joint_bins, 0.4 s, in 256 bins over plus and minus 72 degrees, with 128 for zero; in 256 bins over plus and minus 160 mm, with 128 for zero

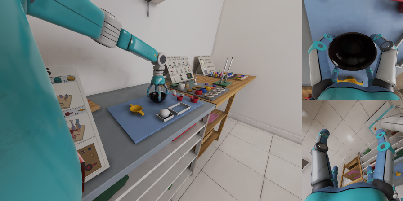R joints 87 87 -62 105 -71 103 130, 411 -388 349, 0 0 -100, 1 100 0, 126, tips 0 -73 123, 72 0 123, 0 72 123, -72 0 123. L joints 71 60 -90 51 -75 68 -31, 551 499 49, 0 0 -100, 83 -55 0, 103, tips 0 58 123, 58 0 123, 0 -57 123, -58 0 123. Torso joints 426. Base. Head 50 25. Camera 136 70 291, 58 69 -42, 76 -64 0

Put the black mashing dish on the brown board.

128 128 128 128 128 128 128 255 128 128 128 128 128 128 128 128 128 128 128 128 128 128 128 128 128 128 128 174 128 121 130 113 128 128 128 143 128 144 128 128 128 128 128 128 128 128
